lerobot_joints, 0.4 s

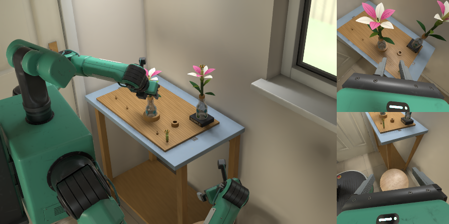R joints 17 31 -11 113 -104 81 -54, 546 -174 93, 22 75 -62, 97 -16 16, 110. L joints 75 55 -73 126 -134 108 99, 563 311 214, 50 39 -77, 62 -78 1, 37. Torso joints 591. Base. Camera -153 -1129 1209, 40 73 -56, 86 -50 -3
{"right_j1.pos": 16.9, "right_j2.pos": 31.3, "right_j3.pos": -11.4, "right_j4.pos": 112.7, "right_j5.pos": -104.2, "right_j6.pos": 81.5, "right_j7.pos": -53.9, "right_grip.pos": 100, "left_j1.pos": 74.9, "left_j2.pos": 54.8, "left_j3.pos": -72.8, "left_j4.pos": 126.0, "left_j5.pos": -134.1, "left_j6.pos": 107.9, "left_j7.pos": 98.5, "left_grip.pos": 34, "t1.pos": 591.4, "forward.pos": 0.0, "left.pos": 0.0, "turn_left.pos": 0.0}

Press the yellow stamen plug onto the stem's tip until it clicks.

{"right_j1.pos": 17.0, "right_j2.pos": 31.3, "right_j3.pos": -11.3, "right_j4.pos": 112.8, "right_j5.pos": -104.2, "right_j6.pos": 81.6, "right_j7.pos": -53.7, "right_grip.pos": 100, "left_j1.pos": 77.3, "left_j2.pos": 46.4, "left_j3.pos": -87.0, "left_j4.pos": 123.0, "left_j5.pos": -137.0, "left_j6.pos": 104.4, "left_j7.pos": 110.5, "left_grip.pos": 34, "t1.pos": 589.9, "forward.pos": -0.1, "left.pos": 0.0, "turn_left.pos": 0.0}
